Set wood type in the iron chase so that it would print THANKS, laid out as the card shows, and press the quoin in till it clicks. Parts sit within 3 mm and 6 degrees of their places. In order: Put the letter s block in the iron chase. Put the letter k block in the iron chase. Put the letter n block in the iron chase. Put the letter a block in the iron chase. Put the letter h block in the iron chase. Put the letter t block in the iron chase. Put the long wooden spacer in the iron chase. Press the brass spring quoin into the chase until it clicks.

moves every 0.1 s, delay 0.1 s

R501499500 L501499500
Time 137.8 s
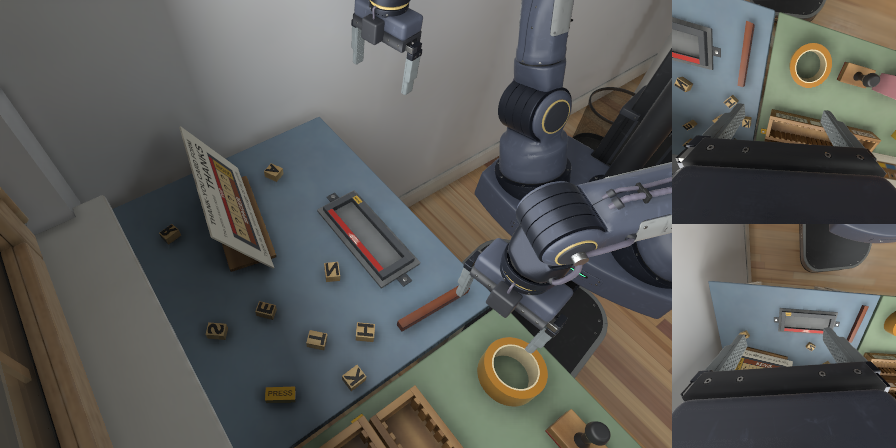C554 R518636425500600500569500428110e587582461 L556661318500600500569500428110e632592334

R501496500 L501497500
R502490500e500491500 L501490500e500491500
R502481500e500482500 L502481500e500482500
R502474500e500477500 L502474500e500477500
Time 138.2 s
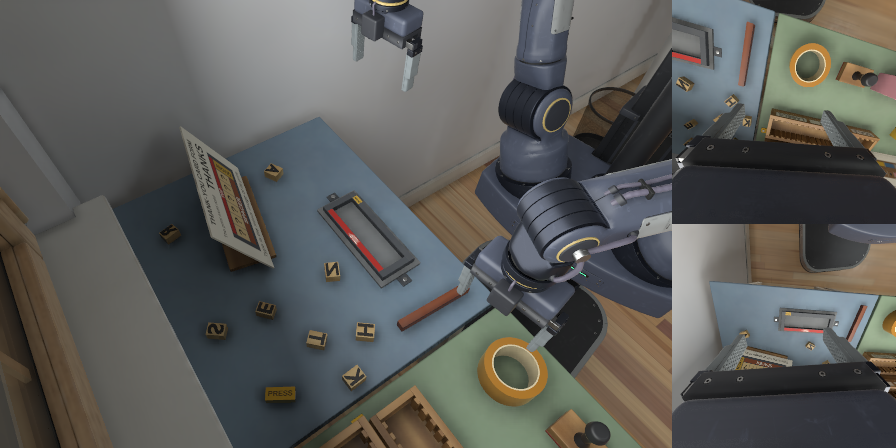C554 R518633425500600500569500428110e587581461 L556658318500600500569500428110e632591334

R501473500e499478500 L501473500e500478500
R501476500e499479500 L501476500e500479500
R501481500e500479500 L501482501e499480500
R502488501e500481500 L502488501e499482499
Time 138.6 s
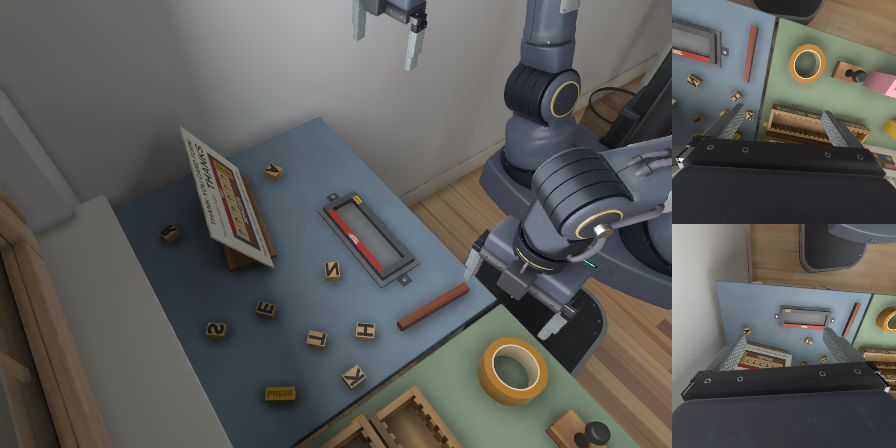C554 R518622425500600500569500428110e587572461 L556647318500600500569500428110e632581335

hold
hold
hold
hold
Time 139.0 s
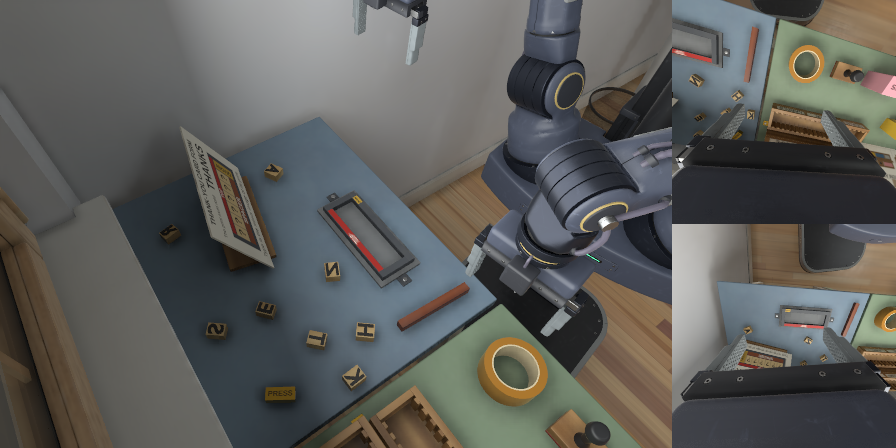C554 R518621426500600500569500428110e587567461 L556646319500600500569500428110e632577334

L501499500
B501497500
B504489499
B509477498
B514464498
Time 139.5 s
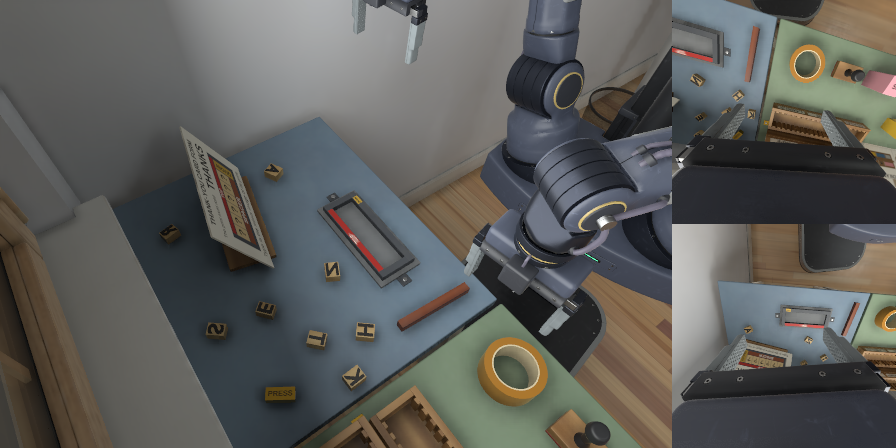C554 R517620426500600500569500428110e586567462 L555646319500600500569500428110e630577335

B518454497
B521446496
B522443496
B522441496
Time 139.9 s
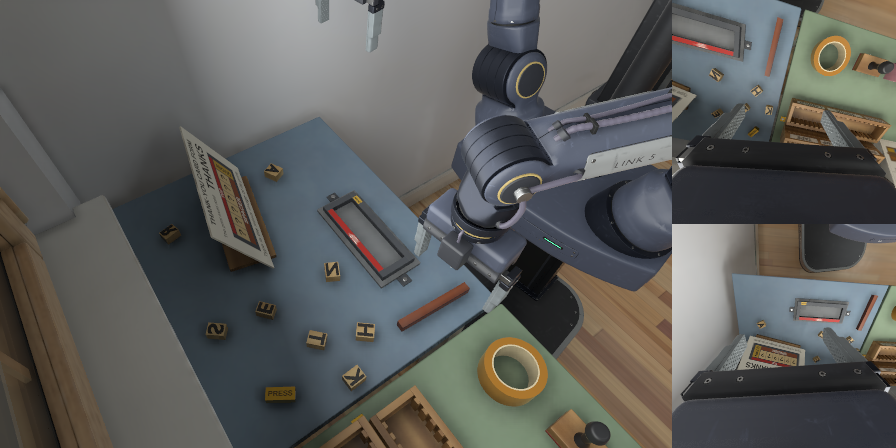C554 R499621436500600500569500427110e568567471 L535646328500600500568500427110e612577344

B522442496
B521446497
B519452497
R503498498 B515460497
